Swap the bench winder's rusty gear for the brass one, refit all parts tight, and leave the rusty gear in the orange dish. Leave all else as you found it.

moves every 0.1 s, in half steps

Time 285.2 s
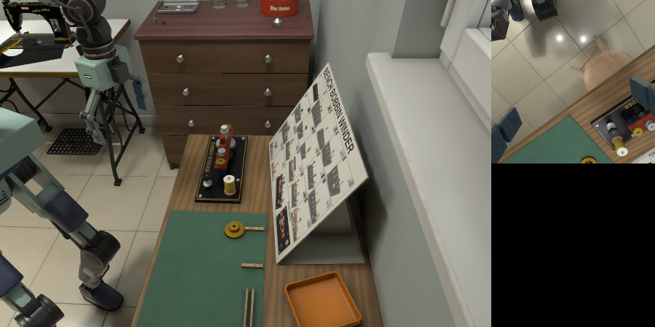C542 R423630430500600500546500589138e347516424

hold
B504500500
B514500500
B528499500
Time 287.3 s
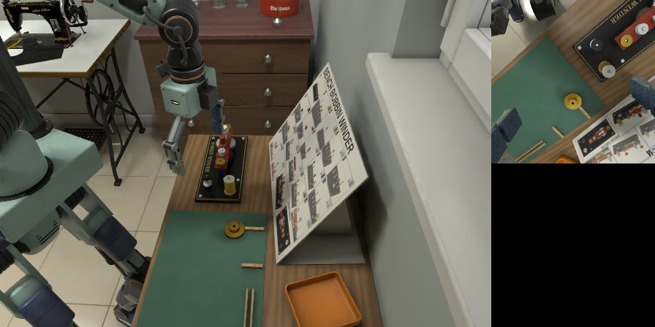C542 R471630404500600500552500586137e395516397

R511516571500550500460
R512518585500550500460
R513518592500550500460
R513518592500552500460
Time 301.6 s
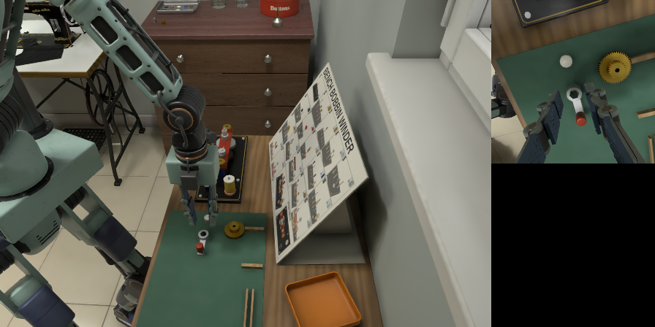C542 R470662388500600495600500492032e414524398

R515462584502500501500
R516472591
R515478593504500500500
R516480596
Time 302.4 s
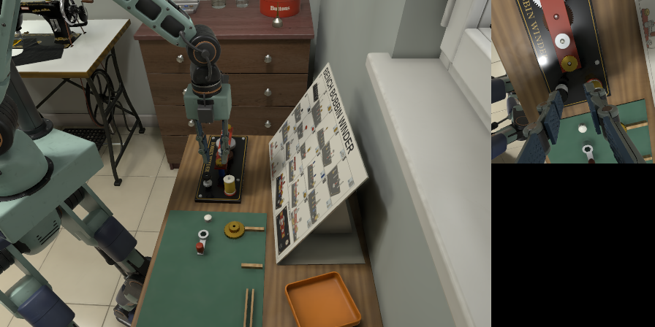C542 R476651428500600498600500492032e411524411

R512498585503500499500
R510516564
R508524538504500500500
R503516515
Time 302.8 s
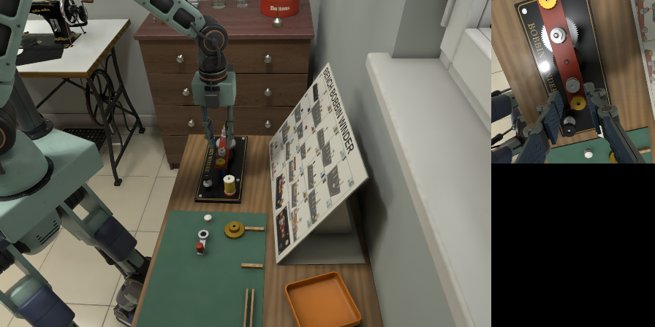C542 R478653442499600500600501492032e415527417

R501504503
hold
hold
R500516500
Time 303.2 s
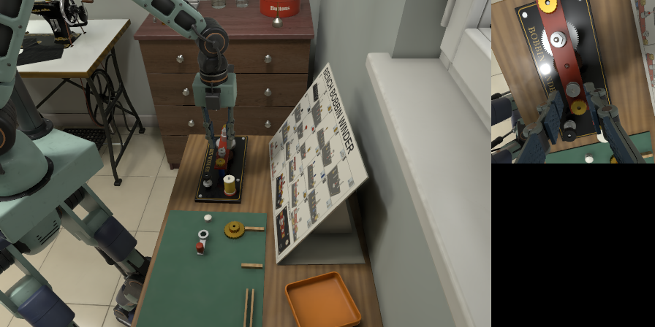C542 R478654442500600501600501492032e415528417

R500528500
R500530500
R500522500
R498514499
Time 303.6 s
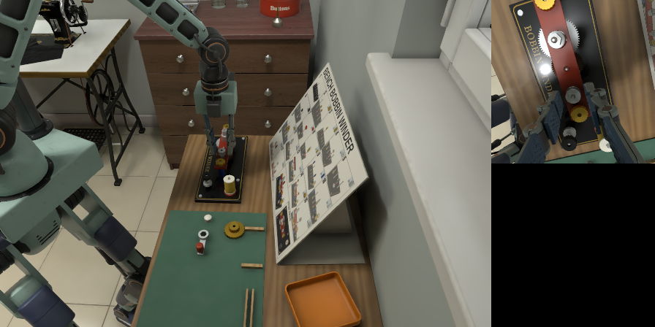C542 R478659442499600501600501492032e418530418

hold
hold
R500500500500500500468
hold
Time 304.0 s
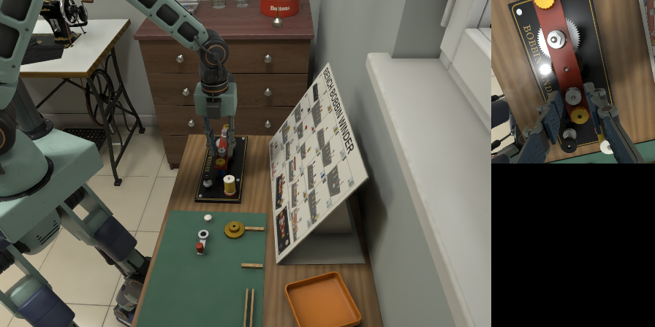C542 R478660442500600501600501492031e418530418

hold
hold
hold
hold
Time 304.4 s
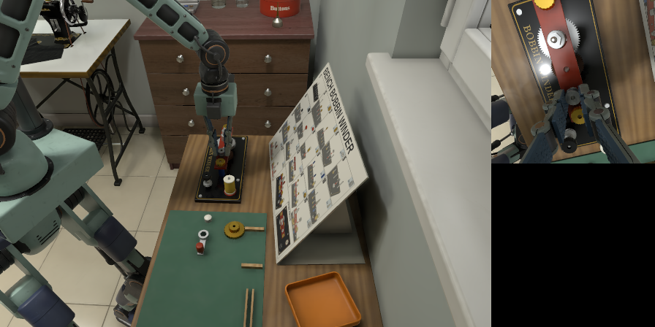C542 R478660442499600501600501492018e418530418

hold
hold
R500488500
R500476500
R500458500
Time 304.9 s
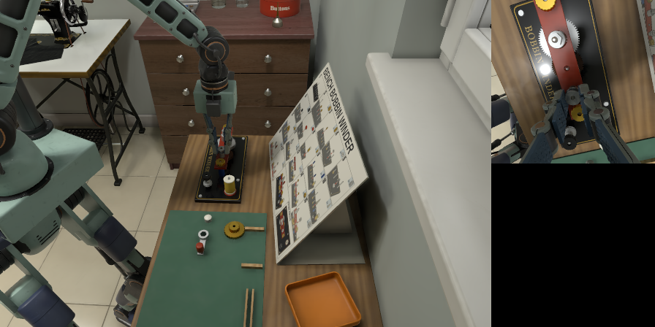C542 R478657442500600501600500492018e417529418

R501450498
R501462494
R499482488
hold
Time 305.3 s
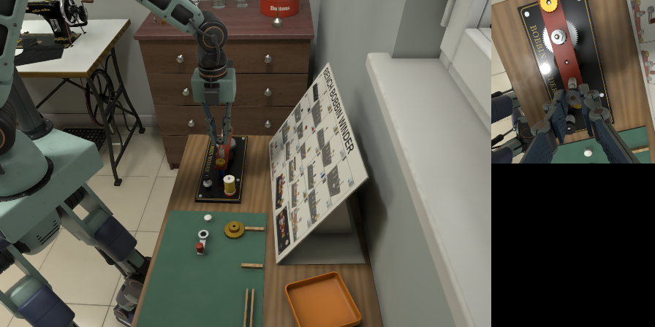C542 R478650441500600501600500492018e413526416

hold
hold
R500508500
R500514500
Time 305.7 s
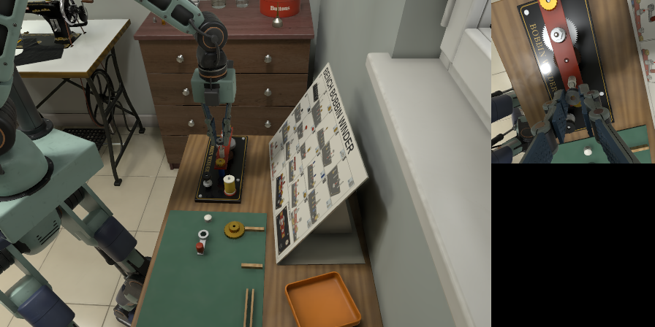C542 R478650441500600501600501492018e413526416

R500516500
R500512500
R500500500
R500490500
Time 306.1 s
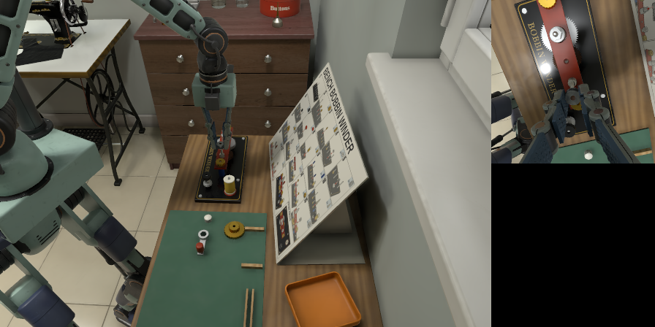C542 R478653441499600501600501492018e414527416

R500484500
R500486500
R500492500
hold
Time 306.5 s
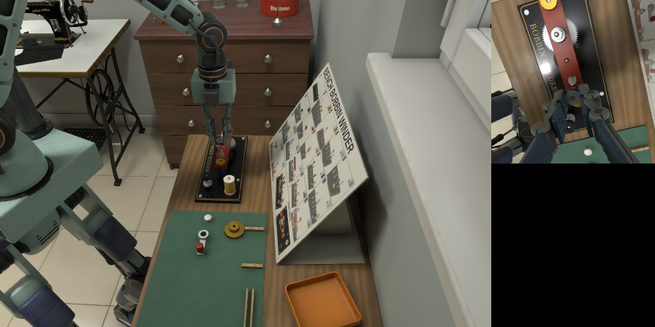C542 R478650441500600501600500492018e413526416

hold
R491504478
R481510454
R469514433
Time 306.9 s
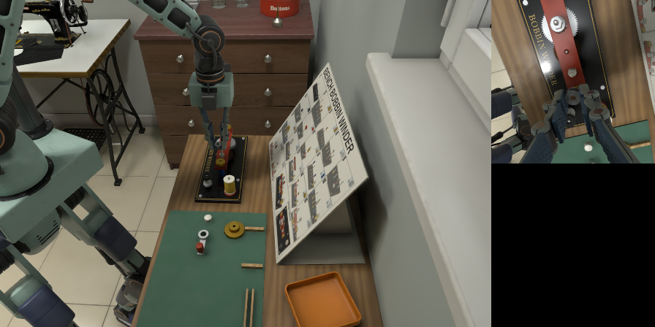C542 R476651436500600501600501492018e412525414

R462518420
R462520413
R462520413
R463522415
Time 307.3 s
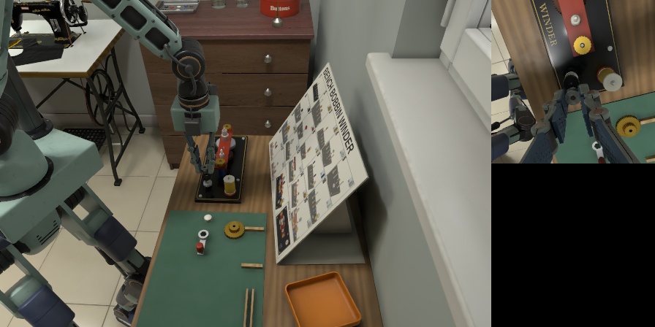C542 R469655420500600501600500492018e408522407

R463528415498500499500
R464540421
R469552430
R481560454
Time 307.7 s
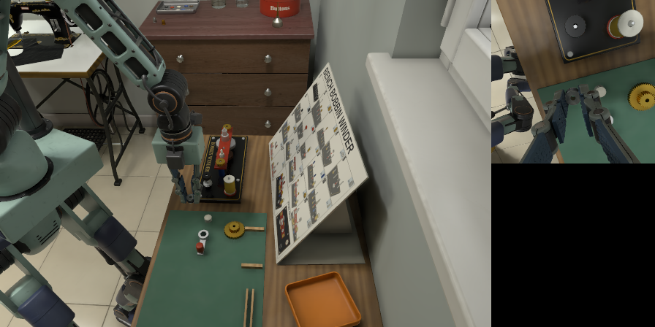C542 R461662402500600501600500492018e409522401

R490562475
R496546491
R498526499
R500510500
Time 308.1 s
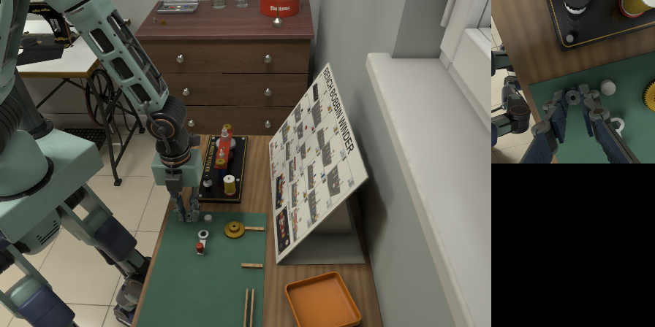C542 R459673397500600500600500492018e417526399

hold
hold
R500500500
hold
hold
hold
R500500500500500500514
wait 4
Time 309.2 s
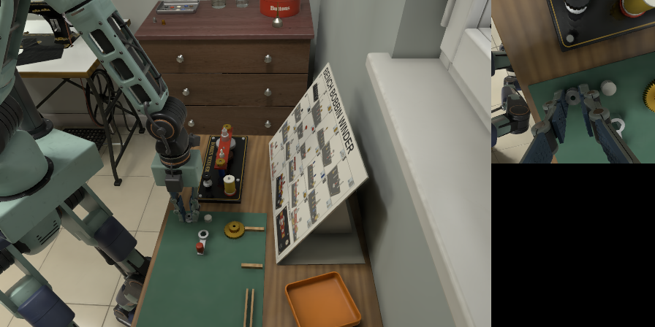C542 R459674397500600500600500492018e417526399

hold
hold
hold
R500494500
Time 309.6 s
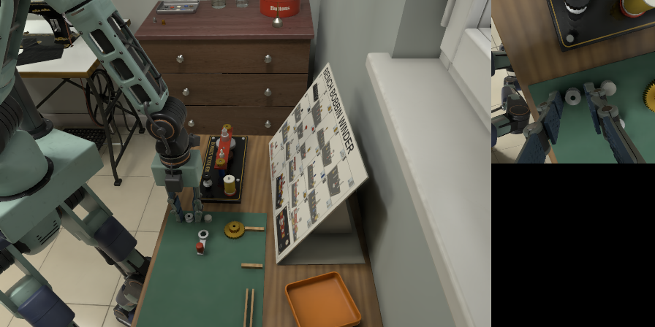C542 R459674397500600500600500492032e417526399

R500482500
R502466505500504500500
R510446521500512500500
R520440540500522500500
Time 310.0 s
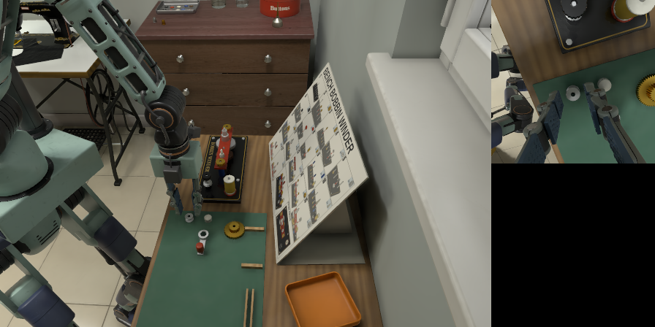C542 R459668398500600500599500490032e411523401

R531448561499526502500
R539464576499526502500
R544474585500524500500
R545480586500524500500
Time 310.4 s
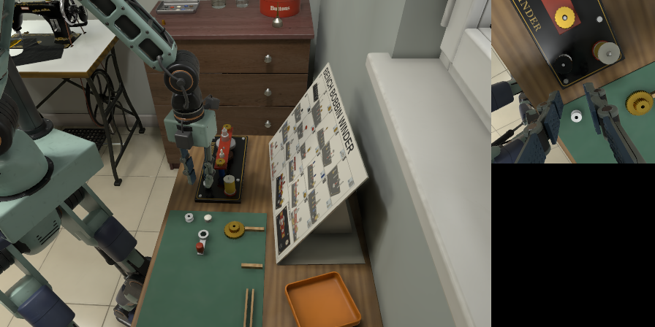C542 R466658412500600500596500471032e409522409

R545482586502526501500
R540490579503522499500
R531506563
R521514542
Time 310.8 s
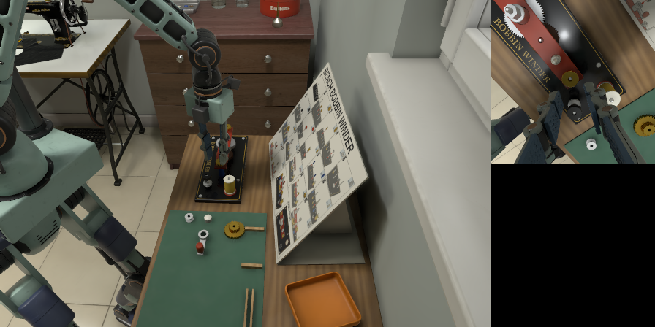C542 R476655431500600500590500456032e413526417

R511510519
hold
hold
R501500498500500500500
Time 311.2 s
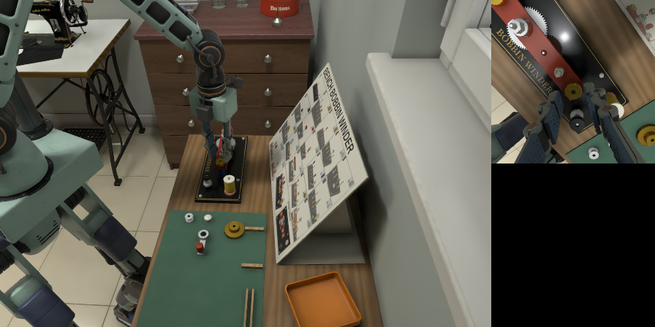C542 R477657434500600501590500456032e414527418

hold
hold
R500510500
R500520500
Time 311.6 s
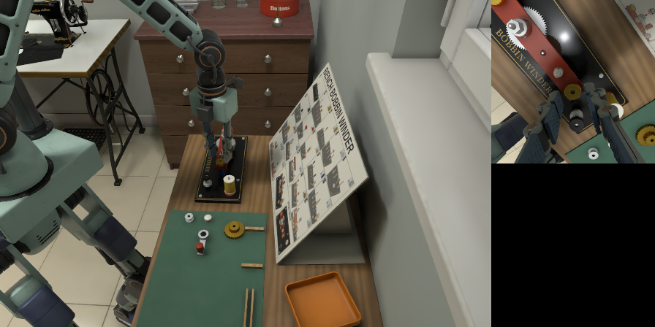C542 R477657434500600500590500456032e415528418

R500522500
R500516500
hold
hold
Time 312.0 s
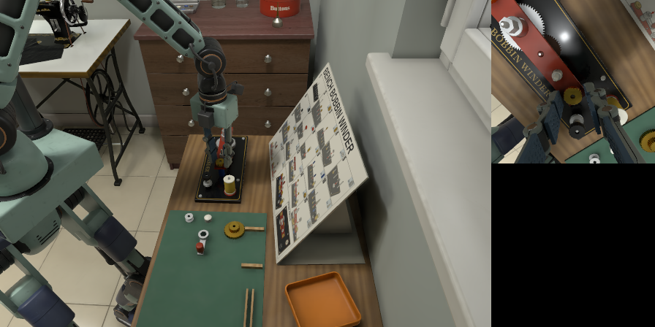C542 R477661434500600500590500456032e417529419

R500500500500500500481
hold
hold
hold
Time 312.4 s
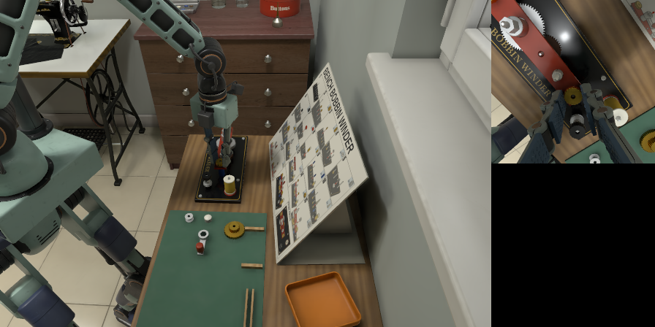C542 R477661434500600500590500456024e417529419

hold
hold
hold
hold
R500500500500492500500
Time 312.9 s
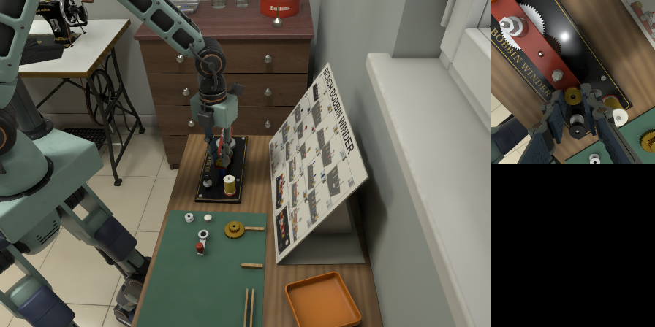C542 R477661434500600500590500456023e417529419

R500500500500478500500
R500500500500442500500
R500500500500408500500
R500498500500392500500
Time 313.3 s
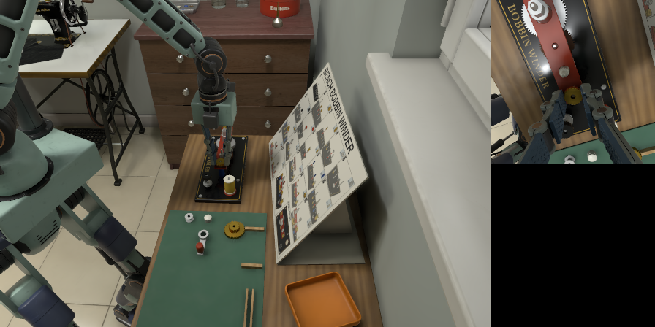C542 R477661434500600500600500495023e418529416

R500498500500390500500
R501498498500390500500
R501498498500392500500
R501498498500390500500
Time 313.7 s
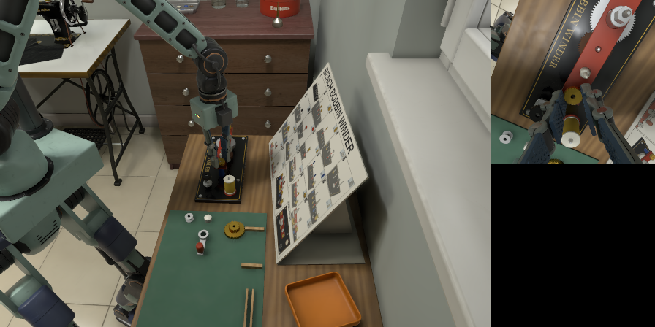C542 R477661434500600500571500570023e420529410

R501500498502390501500
R501500498502390501500
R501500498500390500500
R501500498500390500500e512506463
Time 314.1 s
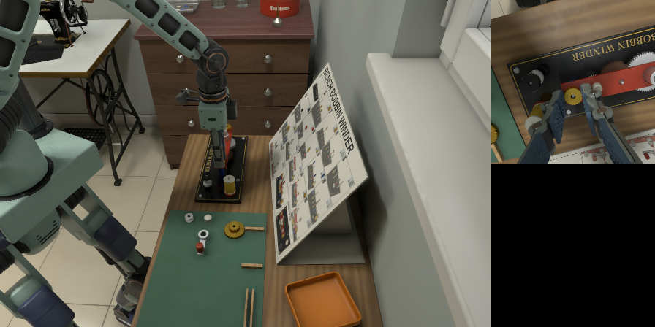C542 R477661434500600500495500600023e422530403

R501500498500390500500
R501500498500390500500
R501500498500390500500
R501500498500392500500
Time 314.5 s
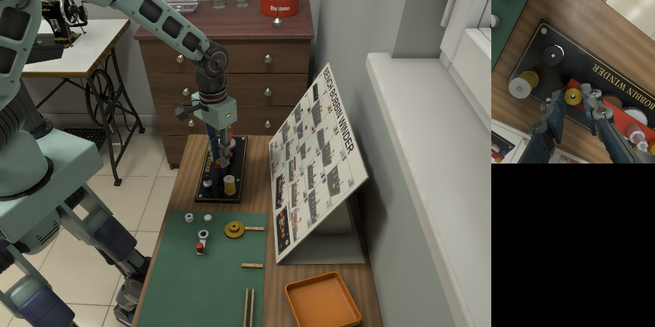C542 R477661434500600500430500571023e425531396

R501500498500390500500
R501500498500390500500
R501500498500390500500
R501500498500392500500
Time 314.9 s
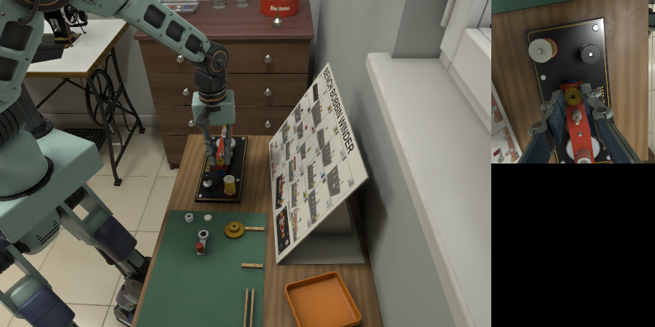C542 R477661434500600500401500486023e427534388

R501500498500390500500
R501500498500390500500e518524457
R501500498500390500500
R501500498500390500500
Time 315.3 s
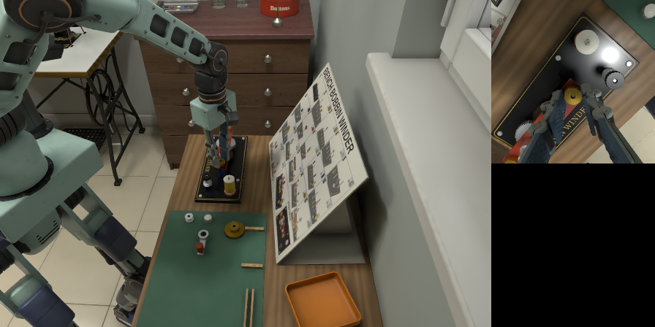C542 R477661434501600500436500424023e431539380

R501500498500394500500
R501500498500406500500
R501500498500426500510
R501500498500458500505
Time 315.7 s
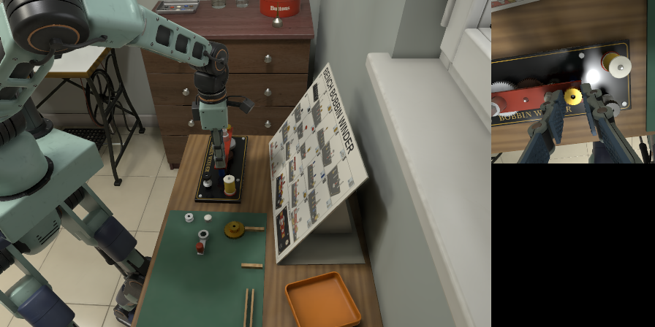C542 R478660434501600500510500401027e433544373

R498500499499486502500
hold
hold
hold
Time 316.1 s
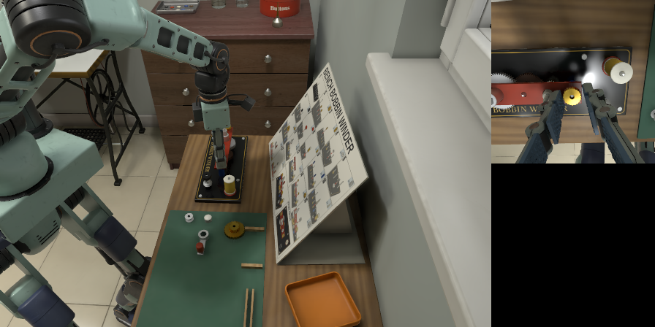C542 R477660434500600500517500401029e434544373

hold
hold
R500502500500546500500
R500502500500592500500
R499500502500608500500
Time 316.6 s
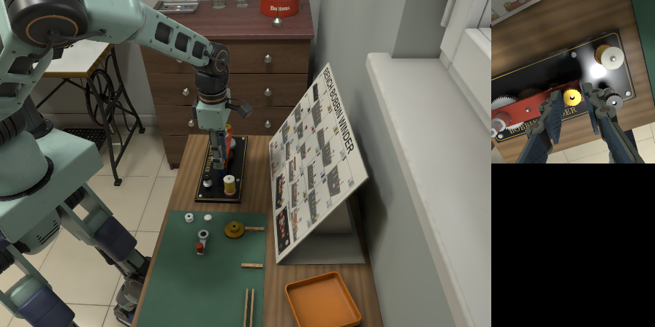C542 R477661434500600500473500404029e433542376

R500498500500608500500
R500498500500608500500e485478533
R500500500498608499500
R499500502498608499500
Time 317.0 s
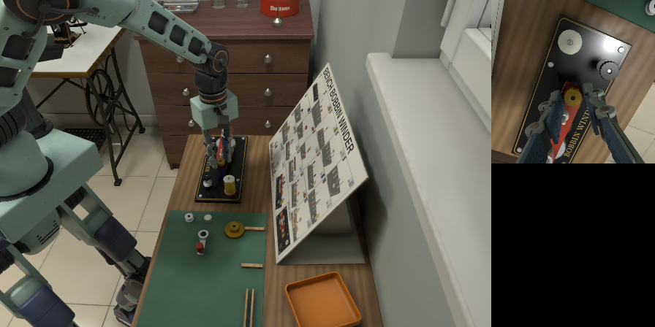C542 R477661434500600500411500454029e429537384

R499500502500608500500
R500500500500608500500
R500500500500608500500
R500498500500608500500
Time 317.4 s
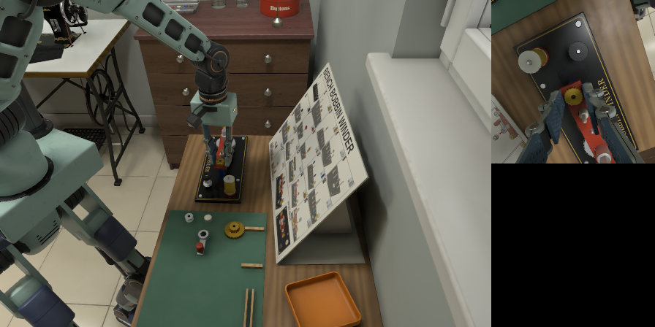C542 R477661434500600500406500533029e426533392

R500500500500608500500
R500500500500610500500
R500500500500606500500
R500500500500608500500
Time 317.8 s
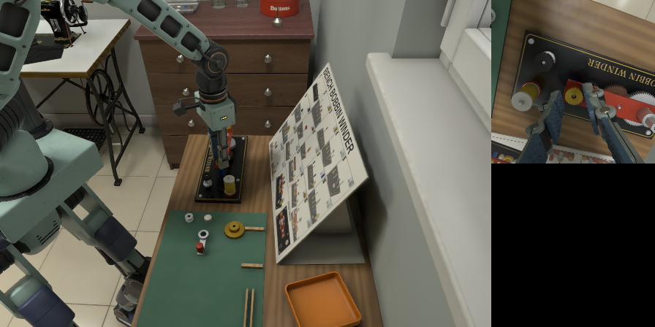C542 R477661434500600500461500592029e423531399

R500500500500608500500
R500500500500608500500
R500500500500608500500
R500500500500608500500
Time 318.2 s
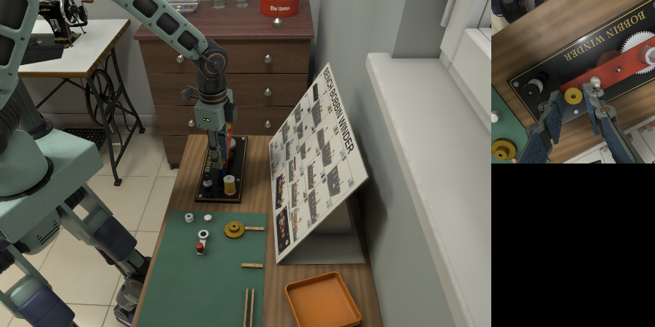C542 R477661434500600501541500591029e421529406

R500500500500608500500e492498525
R499500502500608500500
R500500500500608500500
R500500500499608502500
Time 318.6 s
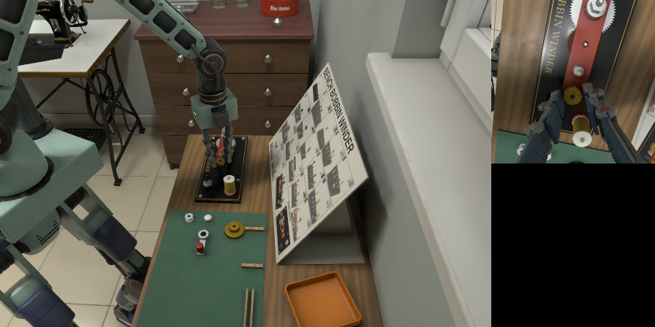C542 R477661434500600501595500532029e419529412

R500500500499608502500
R500500500498606499500
R500500500498600499500
R500500500500562500500
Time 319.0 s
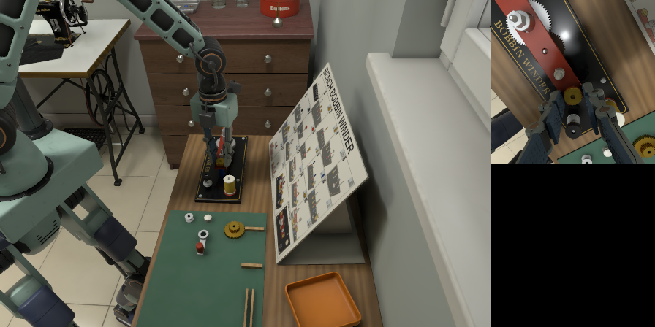C542 R477661434500600500591500459029e417529418

R500500500500522500500
hold
hold
R500500500500492500489
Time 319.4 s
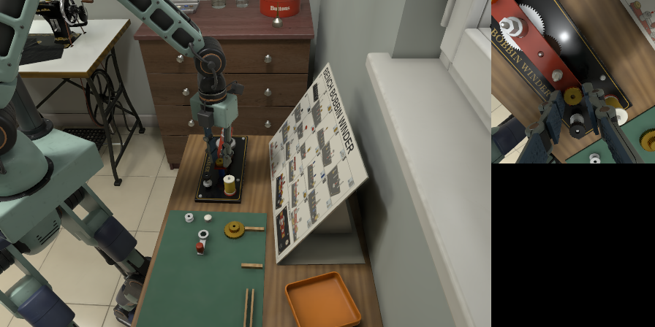C542 R477661434500600500590500456029e416529419

R500500500500478500500
R500500500500442500500
R500500500500408500500
R500500500500394500500
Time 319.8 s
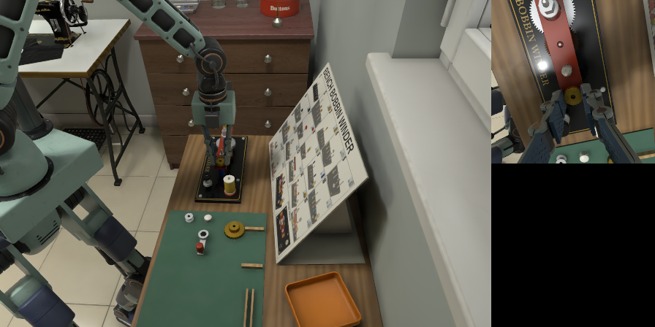C542 R477661434500600500600500495023e418529416

R500500500500390500500
R500500500500388500490
R500500500502390501500
R500500500502392501500e513502462
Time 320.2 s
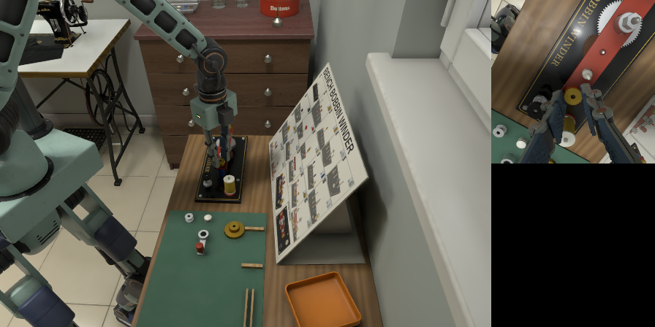C542 R477661434500600500563500577023e420529410

R500500500500390500500
R500500500500390500500
R500500500500390500500
R500500500500390500500
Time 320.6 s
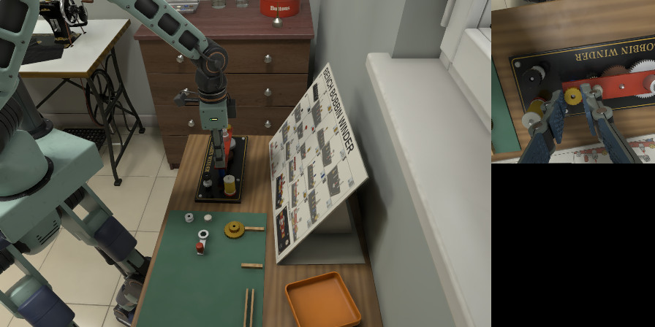C542 R477661434500600500495500600023e422530403

R500500500500390500500
R500500500500390500500
R500500500500392500500
R500500500500390500500
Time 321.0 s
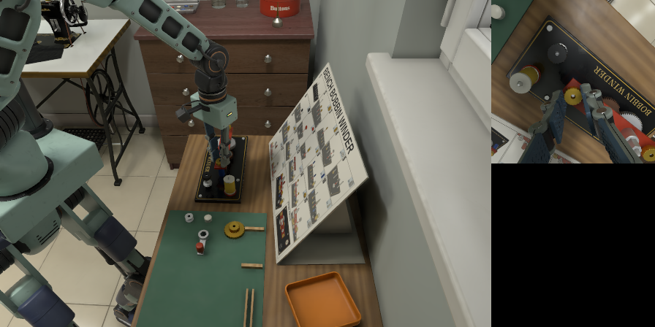C542 R477661434500600500417500555023e424531396

R500500500500390500500
R500500500500392500500
R500500500500390500500e517518459
R500500500500390500500
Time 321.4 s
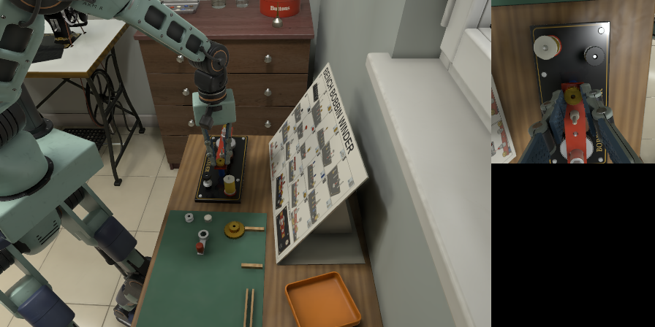C542 R477660434500600500403500476023e427534388

R500500500500390500500
R500500500500390500500
R500500500500390500500
R500500500500390500500
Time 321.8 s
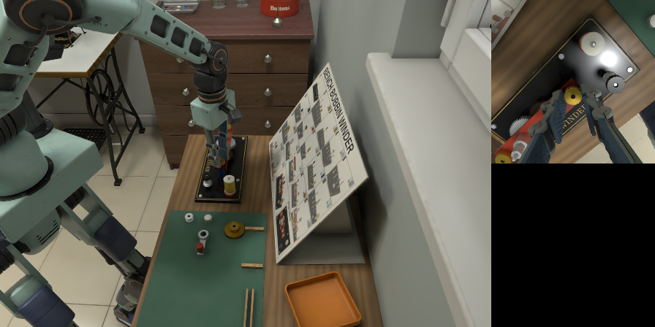C542 R477660434501600500453500412023e431539380

R500500500500394500500
R500500500500406500500
R500500500500424500510
R500500500500458500505
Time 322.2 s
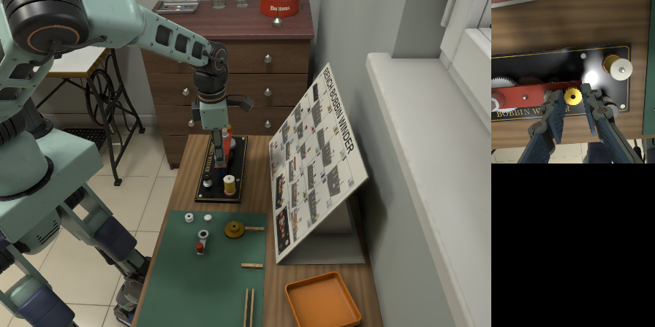C542 R477660434501600501514500401027e433543373

R500500500500486500500
hold
hold
hold
R500500500499546502500
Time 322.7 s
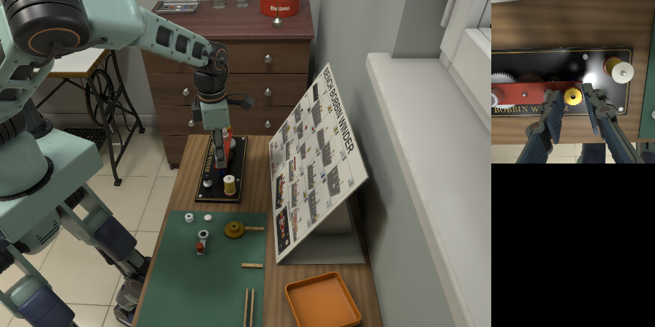C542 R477660434501600501517500401028e433544373

R500500500499592502500e491480527
R499500502500608500500
R500500500501608498500
R500500500500608500500
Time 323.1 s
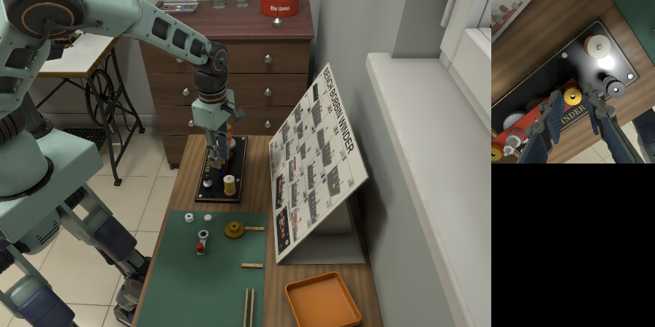C542 R477660434501600500445501417028e431539380

R500500500500608500500
R500500500500608500500
R499498502500608500500
R500500500500608500500
